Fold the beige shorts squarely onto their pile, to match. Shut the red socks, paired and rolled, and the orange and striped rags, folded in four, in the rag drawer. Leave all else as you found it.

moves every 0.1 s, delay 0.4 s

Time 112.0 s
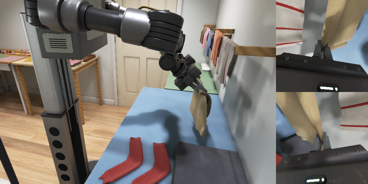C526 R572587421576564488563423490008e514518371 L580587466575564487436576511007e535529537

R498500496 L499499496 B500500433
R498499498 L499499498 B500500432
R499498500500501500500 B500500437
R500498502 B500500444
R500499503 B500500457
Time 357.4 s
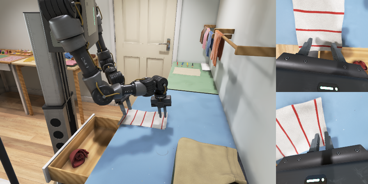C526 R537647467517598500596483479020e457593435 L484646479530595486459500409060e444596561

hold
B498500498
B489500493
B475500485
B461500480
B450500476
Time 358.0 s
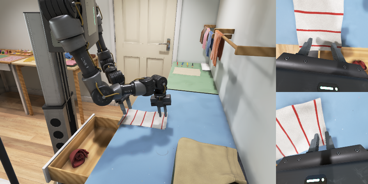C526 R537646467518598500596482479020e456593434 L484646479530595487459500409060e444596561

R496497500 B442501469
R498499500 B441501466
B442501467
B447500470
B456500474
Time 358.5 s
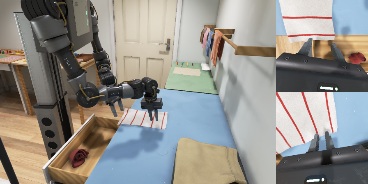C526 R515647455518598498594482470020e427593430 L464646472528595484451500413060e429596556

B468499480
B482499489
R504502501
hold
hold
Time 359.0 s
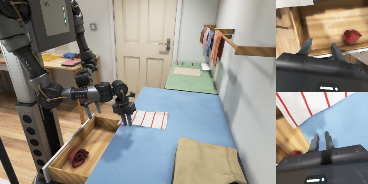C526 R483646444518598496590482460020e398593429 L435645467526595481441500419060e412596555

hold
hold
hold
hold
hold
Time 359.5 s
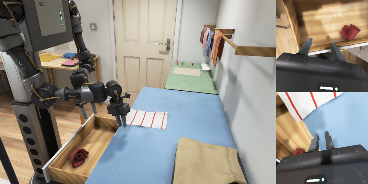C526 R479647443517598496589482459020e393593429 L431646467526595480440500420060e409596555

hold
hold
hold
R499499501499499496500 L505501508499502499500 B500500500
R498499502498498493503 L511503516498504498500
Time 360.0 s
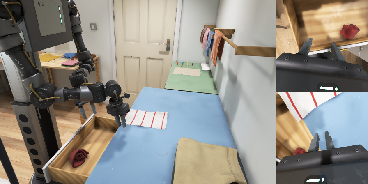C526 R479647442518598496589482458020e393593429 L430646466526595480440500420060e409596554

R497499503498497491500 L514504518498506497500
R496498504499497490500 L513503515498507496497
R496499504499497490500 L512503512498507495500
R496500503498498491500 L513504510497507495500
R497499504498497491500 L515504509497507494500
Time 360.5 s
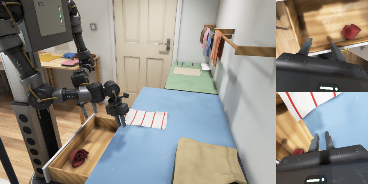C526 R478646443524597494589476460023e389594425 L433646470527594478437500422060e409596560

R497499504498497491504 L516504509498508493500
R497499505499497490500 L517503508498508492500
R497499505499497490500 L516504508498508491497
R497500506499497491500 L517504508499508491500
R497500505498497491500 L517503508499509490500
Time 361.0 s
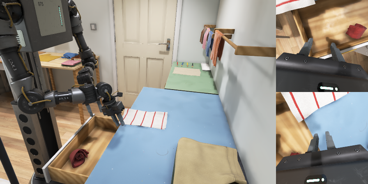C526 R476646445539592493585461465023e384595414 L440648476532590471428503431057e413594570

R497501506498498490500 L518503508500509489500
R496501506498498490503 L519503508500509488500
R496501507498497491500 L519503508501509487500
R496501507498497491505 L519502509501508486497
R497502508499497491500 L518502510502508485500
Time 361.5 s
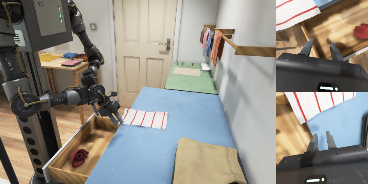C526 R475646447552585493580448470027e384592405 L447650479540585464421512440054e422590575

R497502507499497491500e506498498 L518502510503508485500e513493499
R497502508498497490500e506499501 L518502510504508484500e512494497
R497502508498498490500 L518501510504508484497
R496504509498498491500 L517501510505508483500
R496503510498497491504 L516501510506507483500
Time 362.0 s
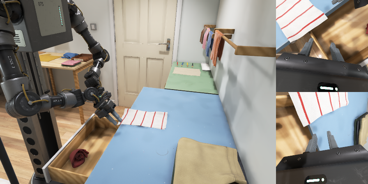C526 R473646450566575493572435475032e387590399 L456651483552575459418532453051e431585578

R496504511498497490500 L514500510506507483500
R497504510498497490505 L514500510507507483500
R497504510498498491500 L513501510507506483500
R497504511498498491500 L511501510508506483497
R496505512498498491500 L509501509508506484500
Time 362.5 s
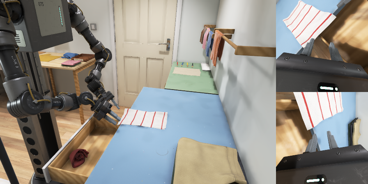C526 R471648455578562495560422481032e387591403 L466652489567560456426560469048e435584576

R496505513498497490500 L509501509508505484496
R497505513498497490503 L508501508508505484500
R497505513498497490504 L506501507508505484500
R496506513498497491500 L504502505508504486500e486508494
R495506514498497491500 L503503505508504487500e482510495
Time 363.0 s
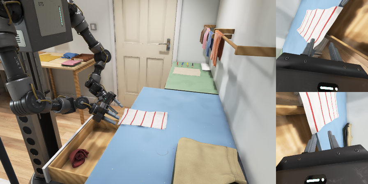C526 R470650460587548496547413486037e385594411 L472652494577545455444581486044e432585574

R495506514498498491500 L503503505508503487500
R495506514499498491500 L502503504507503489497
R497504509499498494500 L501502501504502493497
R499502504 L501501501501501497497
hold
